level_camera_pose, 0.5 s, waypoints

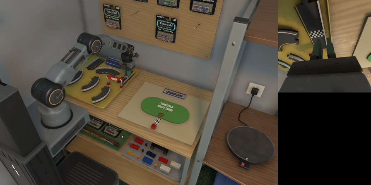R -81 913 1268, 0 100 0, 88 0 -48, 15. Base. Camera 975, 0 65 76, 100 0 0
R480728567500600500588500452015 B500500500

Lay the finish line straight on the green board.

R478728562500600500587500451015
